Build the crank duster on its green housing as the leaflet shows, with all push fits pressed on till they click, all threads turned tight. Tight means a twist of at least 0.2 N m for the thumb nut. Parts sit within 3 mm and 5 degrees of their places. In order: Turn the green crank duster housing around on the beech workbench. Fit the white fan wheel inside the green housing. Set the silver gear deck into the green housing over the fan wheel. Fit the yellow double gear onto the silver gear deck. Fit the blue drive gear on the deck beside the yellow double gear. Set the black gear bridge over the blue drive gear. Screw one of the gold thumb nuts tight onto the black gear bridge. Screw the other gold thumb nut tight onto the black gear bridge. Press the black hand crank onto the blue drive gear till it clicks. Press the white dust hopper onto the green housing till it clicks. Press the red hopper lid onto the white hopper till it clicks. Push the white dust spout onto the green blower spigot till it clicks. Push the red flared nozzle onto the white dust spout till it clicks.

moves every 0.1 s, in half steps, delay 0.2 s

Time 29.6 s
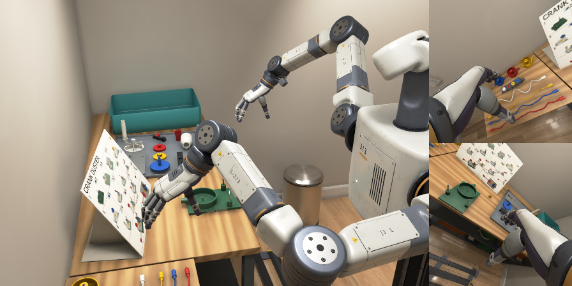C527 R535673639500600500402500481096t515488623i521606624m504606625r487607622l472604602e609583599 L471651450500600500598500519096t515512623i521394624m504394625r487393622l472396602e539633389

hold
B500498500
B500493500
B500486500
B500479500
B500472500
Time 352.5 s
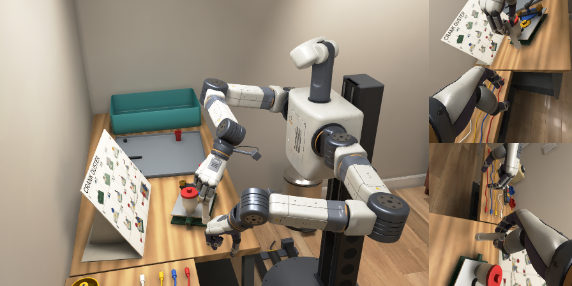C527 R489696522468594511467500406014t515531624i523561625m506559626r490543556l478542551e496647620 L501700476500600500577500437040t515480624i523425625m506425625r490459565l478461559e599662457

R504544493e498548493
R501530499e498538496
R500514500e499518501
Re500506500
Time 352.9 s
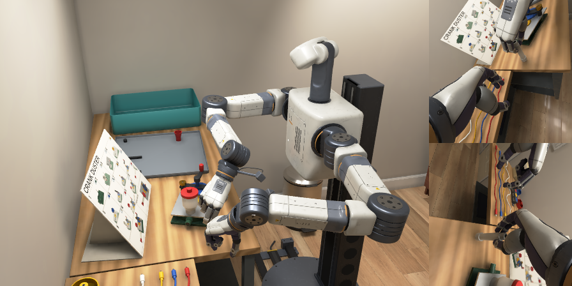C527 R492709519468594511467500406014t515531624i523561625m506559626r490543556l478542551e496658618 L501700476499600500577501437040t515480624i523425625m506425625r490459565l478461559e599662457

hold
R500498500501500501500
R499500501
Rt500506498i500497499m500497499
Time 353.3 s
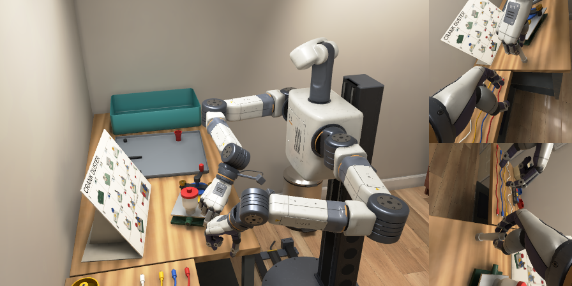C527 R492710519468594511467500405014t515531624i523561625m506559626r490543556l478542551e496659618 L502700476499600500577501437040t515480624i523425625m506425625r490459565l478461559e599662457

Rt500502500i500499500m500499500
Rt500499500i500501500m500501500
Rt500497500i500503500m500503500
Rt500495500i500505500m500505500
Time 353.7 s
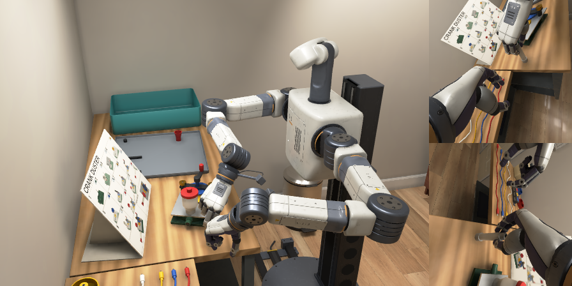C527 R491710519467594511467500405015t515530625i524561625m506559626r490543556l478542551e496659618 L502700476499600500577501437040t515480624i523425625m506425625r490459565l478461559e599662457

Rt500490500i500511500m500514499r500498504l501498503
Rt500494500i500508500m500511499l500499503
Rr500498507l500499504
Rm500501500r500500504l500499502
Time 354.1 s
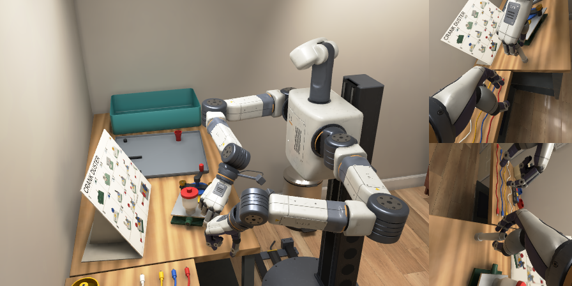C527 R491710519467594511467500405031t515523625i524569625m506569626r490542558l478541552e496659618 L502700476499600500577501437040t515480624i523425625m506425625r490459565l478461559e599662457

Rr500500502l501498504
R500496500r500500502
R504484498r500500502l501499503
R507470498r500500502 L500498503t500499500m500501500
